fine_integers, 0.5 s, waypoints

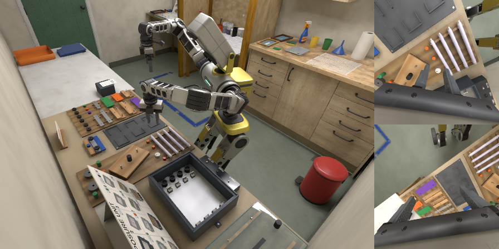R 397 -244 344, 0 0 -100, 0 100 0, 110. L 447 94 190, 0 0 -100, -92 38 0, 34. Base. Camera 538 977 888, -23 -74 -64, -96 29 1
39673,-24426,34393,23,31407,13,11000,44666,9358,19049,17479,-26085,-2,3441,0,0,0

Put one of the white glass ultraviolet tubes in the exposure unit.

39677,-24409,34370,23,31407,11,11000,45225,8931,17932,24327,-19833,-37,3441,-1,1,4
